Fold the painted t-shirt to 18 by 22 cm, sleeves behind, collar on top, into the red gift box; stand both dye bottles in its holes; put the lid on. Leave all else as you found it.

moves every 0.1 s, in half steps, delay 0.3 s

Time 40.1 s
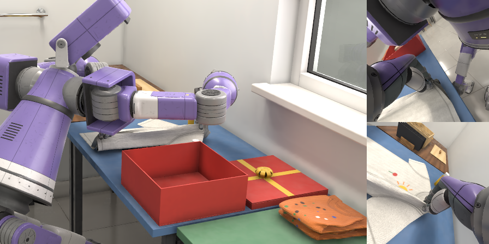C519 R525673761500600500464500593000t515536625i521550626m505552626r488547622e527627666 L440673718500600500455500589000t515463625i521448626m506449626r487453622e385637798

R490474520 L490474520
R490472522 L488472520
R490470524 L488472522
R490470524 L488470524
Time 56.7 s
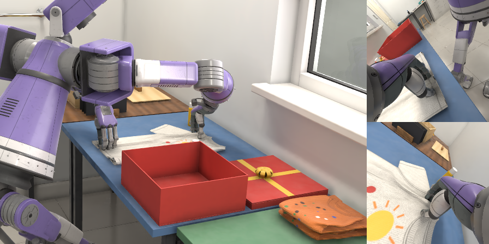C519 R524686771500600500463500593028t516525624i521569625m504567625r488567621e525608682 L440686728500600500455500589030t515478625i521433625m504433625r488433622e371631793

R504506492t499504500i500495500m500495500r500495500 L504504492t501494500i500503501m500504501r500506500
R504504490t500504500i500495500m500495500r500495500 L502504492t501494499i500504500m500504500r500506500
R504504492t500504500i500495500m500495500r500495500 L502504494t500494500i500505500m500505500r500506500
R504506494t500504500i500495500m500495500r500495500 L502504496t500494500i500505500m500505500r500506500
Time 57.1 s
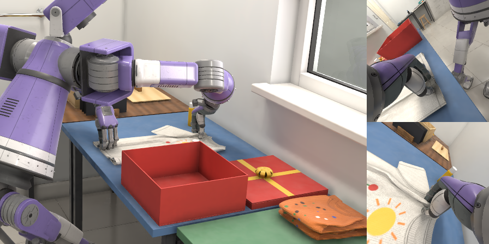C519 R524686770500600500463500593017t515530624i521563625m504561625r488561621e525608681 L441686727500600500455500589019t515473625i521439625m504439625r488440622e373631792

Rt499504500i500495500m500494500r500495500 Lt500495500i500504500m500504500r500506500
Rt499504500i500495500m500494500r500495500 Lt500494500i500505500m500505500r500506499
Rt499505500i500494500m500494500r500495500 Lt500493500i500505500m500505500
Rt500505500i500494500m500494500r500495500 Lt500493499i500505499m500505500
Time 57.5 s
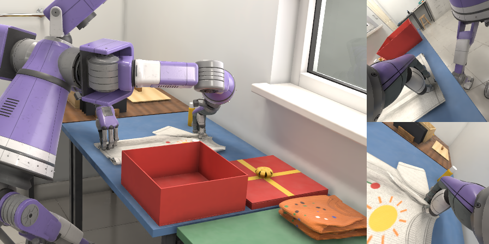C519 R525686768500600500463500593006t516535624i521557626m504556626r488555622e525608681 L441686726500600500455500589007t515467625i521445625m504445625r487447622e373632792

Rt500507499i500493498m500494499r500496500 Lt501495499i500506499m500506500r500502500
Rt501513496i499491497m500495497 Lt501486496i500507498m500503498
Rt503531487i498482492m501489494 Lt504469487i498516493m501507495
Rt506546475i497474487m502485491 Lt506454475i497525487m501512492
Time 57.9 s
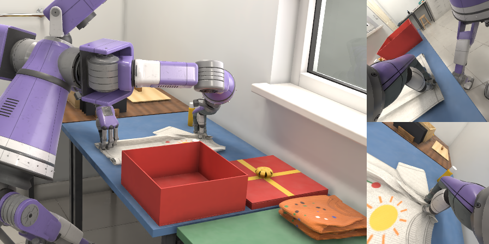C519 R525685769500600500463500593002t515535626i522553626m504551627r488549622e525608681 L441686726500600500455500589002t514465626i521449626m504449626r487452621e373632792

Rt507549471i497471484m502483490 Lt507451471i495526485m501514492
Li493524486
Li495527485
R500506498
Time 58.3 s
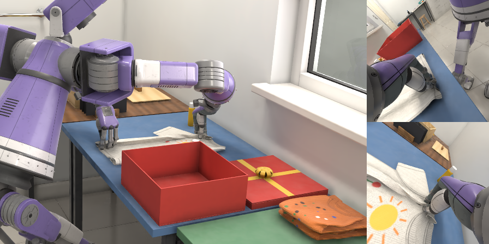C519 R525685768500600500463500593000t514536625i520552626m503551626r488547622e525608681 L441686726500600500455500589000t514462625i524451625m505450625r487453622e373632792

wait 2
R502500496 L500496496m502514492
R504492492 L502488494i496528484
R506484490 L504480490
R506476488 L504474488
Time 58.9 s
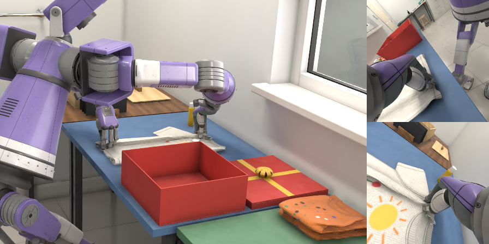C519 R525685768501600500463500593000t515537625i521552626m504551627r488547622e525607680 L441686726500600500455500589000t513461625i522449626m503449625r487453622e374631792

R508474486498500500500 L504472488498500500500
R510474484496500498500 L506474486494500500500
R510474484494500498500 L508474484490500498500
R510474482494500498500 L508476482488500498500
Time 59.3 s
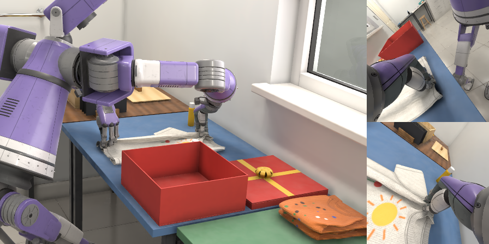C519 R526682766500600500463500593000t515537625i521552626m504551627r488547622e526606677 L442682724500600500455500589000t513461625i522449626m503450625r487453622e376630792

R510476482496500498500 L508478482490500498500
R510480482496500498500 L508480482492500498500
R508484484496500498500 L508484482492498498500
R508488486496500498500 L506488484492498500500e508498498
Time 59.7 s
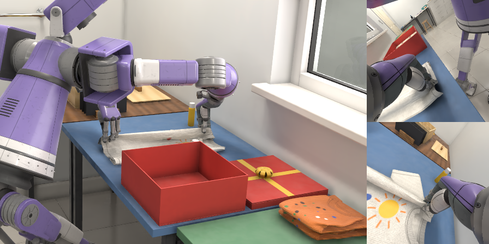C519 R528676762502600496463504593000t515537625i521552626m504551627r488547622e526603674 L444676720501600493455507589000t513461625i522449626m503450625r487453622e377630792

R504492492 L504494492496500500500
L502498498
hold
hold
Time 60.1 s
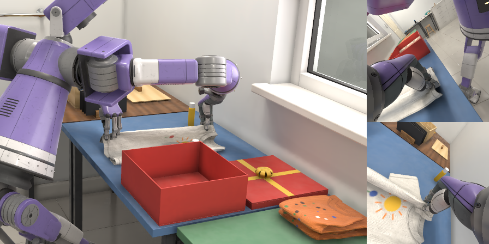C519 R530673759504600494463507593000t515537625i521552626m504551627r488547622e526601672 L445673717502599488455512588000t513461625i522449626m503450625r487453622e379629792

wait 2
R504492496498500500500 L502492494496500500500
R506484490494500498500 L506482490492500498500
R510476484494500496500 L508476484490498498500
R510474480492500496500 L508474482488498498500
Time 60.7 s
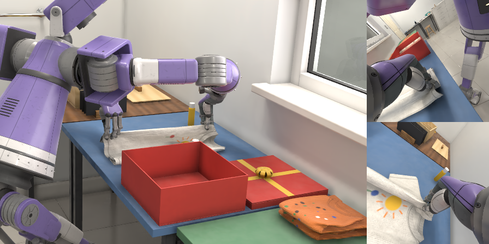C519 R530673759503600494463507593000t515537625i521552626m504551627r488547622e526601671 L445673716502599488455512589000t513461625i522449626m503450625r487453622e379630792

R512470478492500496500 L510472478486500498500
R514470476492500496500 L512470476486500498500
R516468474490500496500 L514470474486498500500
R516468472490500496500 L516470470484498498500
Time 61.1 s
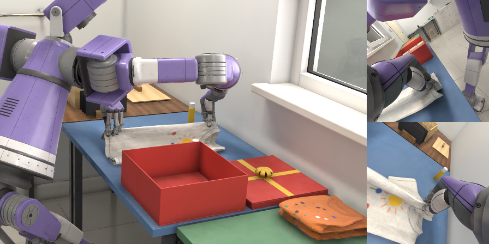C519 R532668755506599489464513592000t515537625i521552626m504551627r488547622e525599669 L447668713504598480455520587000t513461625i522449626m503450625r487453622e380631791

R516470470490500494500 L516472468484498498500
R516474468490500494500 L514472468486498498500
R516474468490500496500 L516474468488500498500
R518474466490500496500 L516476466488500496500e524500492
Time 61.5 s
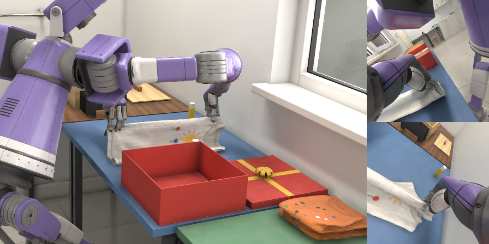C519 R535661749509598482464520591000t515537625i521552626m504551627r488547622e525597666 L450661706505595469454529584000t513461625i522449626m503450625r487453622e384632790

R518476466490500496500 L516478466490498496500e526498492
R516478466492500496500 L516478466490498498500
R516482470492500496500 L516482468490498498500
R516484472492500496500 L514486472492498498500
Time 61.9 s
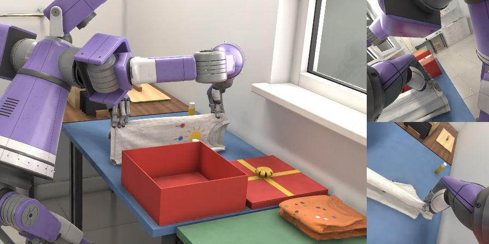C519 R539656742512596476465527590000t515537625i521552626m504551627r488547622e524596662 L454656699507592461455537581000t513461625i522449626m503450625r487453622e389633788

R514486474 L512488474494500498500
R510490480496500498500 L510490478494500498500
R506496488 L508494488
hold
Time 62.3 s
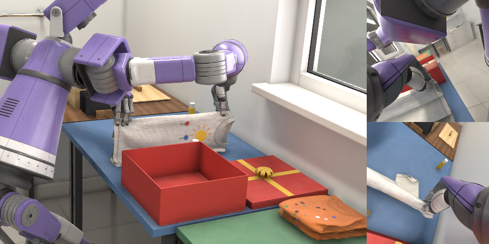C519 R542652735515594471466533588000t515537625i521552626m504551627r488547622e524596659 L457652693509589456454543578000t513461625i522449626m503449625r487453622e394634785

hold
L498500500
hold
hold
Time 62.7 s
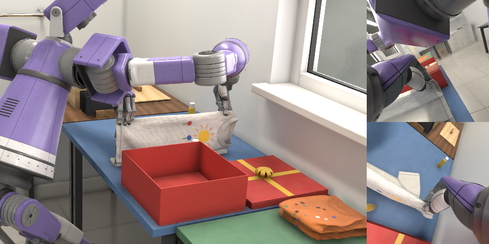C519 R543651733515594470466534588000t515537625i521552626m504551627r488547622e524596658 L458651690509588454455545577000t513461625i522449626m503449625r487453622e395634785

hold
hold
hold
hold
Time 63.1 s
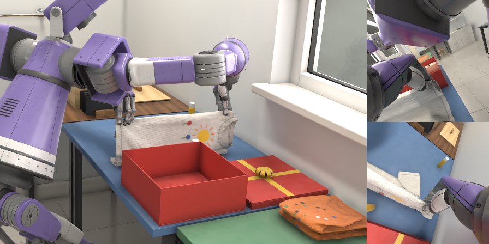C519 R543651733516594469466534588000t515537625i521552626m504551627r488547622e524596658 L458651690509588454455545577000t513461625i522449626m503449625r487453622e395634785

hold
hold
hold
hold
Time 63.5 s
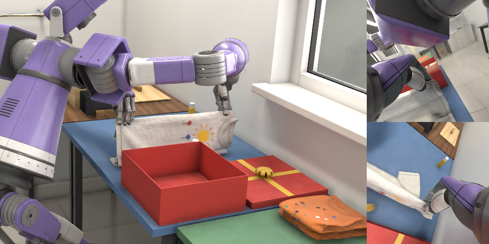C519 R543651733516594470466534588000t515537625i521552626m504551627r488547622e524596658 L458651690509588454455545577000t513461625i522449626m503449625r487453622e395634785

hold
R496502506 L496502506
R492504512 L494506512
R490506516 L492508516
R492508516 L492508518
R492510518 L492508518
R492512518 L492510518
R490512516 L492512518
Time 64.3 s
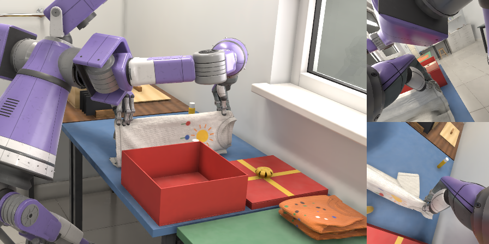C519 R542652735516594469466534588000t515537625i521552626m504551627r488547622e524595660 L457652693509588454455545577000t513461625i522449626m503449625r487453622e392636786

R490512516 L492512516
R492512516 L492514516
R492514516 L490516516
R492516518 L490516516500500498500
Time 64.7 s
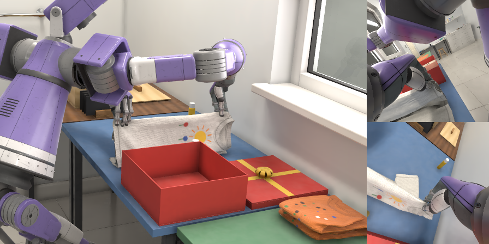C519 R540654739516594469466534588000t515537625i521552626m504551627r488547622e524594663 L455654697509588454455545577000t513461625i522449626m503449625r487453622e387638787

R492518518 L492518516
R492520516 L492518516502500498500
R492520516 L492520516
R492520516 L490520516502500498500
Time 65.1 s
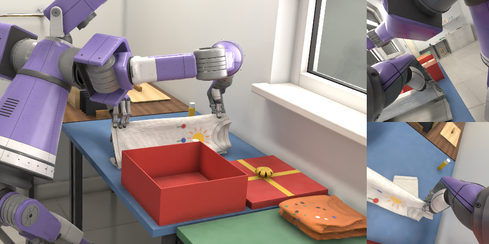C519 R538657743516594469466534588000t515537625i521552626m504551627r488547622e525594667 L453658700510588454455545577000t513461625i522449626m503449625r487453622e383640787

R492522516 L490522516e476504502
R492522516 L492522516500500498500
R494522516 L492522516500500498500
R494524514 L492524516502500498500
